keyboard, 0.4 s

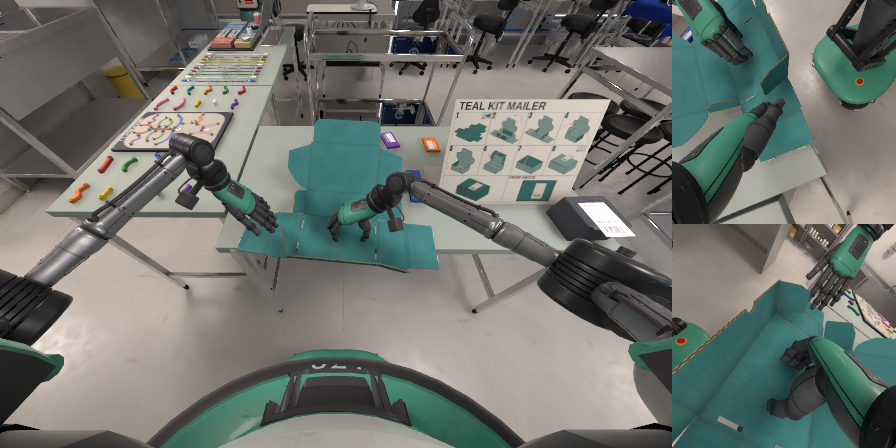R 40 543 342, -1 100 -7, -100 0 7, 60, tips 15 9 124, 21 85 125, 3 84 125, -12 86 121, -27 86 110. L -271 483 347, -47 88 -4, -88 -47 -7, 30, tips 56 -104 74, 27 -143 97, 4 -153 102, -18 -145 97, -40 -122 85. Base. Head 0 50. Camera 1341, 0 81 58, 100 0 0

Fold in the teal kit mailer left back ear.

R> d1 r1 s52 e4 z2 middle 1 1 0 little 1 -1 1
